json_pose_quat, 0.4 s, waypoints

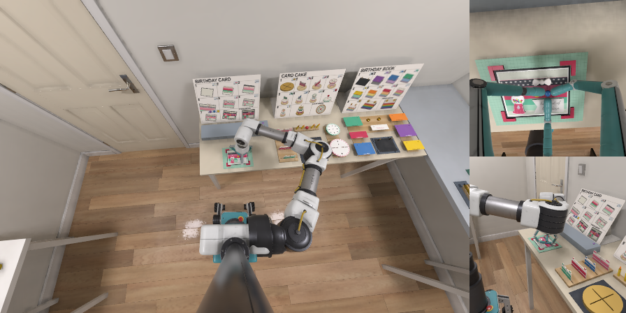R 491 -53 -10, 0 0 -100, -49 -87 0, 13, tips 0 -12 167, 11 7 167, -11 6 167. Base. Camera 112 -7 985, 36 0 -93, -2 -100 0
{"arm": {"position": [0.491, -0.053, -0.010], "rotation": [0.000, -0.967, 0.256, -0.001], "gripper": 0.013, "thumb": [0.000, -0.012, 0.167], "index": [0.011, 0.007, 0.167], "middle": [-0.011, 0.006, 0.167]}, "base": [0.000, 0.000, 0.000]}

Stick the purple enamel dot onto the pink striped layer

{"arm": {"position": [0.600, -0.128, 0.041], "gripper": 0.022, "thumb": [0.000, -0.018, 0.167], "index": [0.015, 0.009, 0.167], "middle": [-0.015, 0.008, 0.167]}}
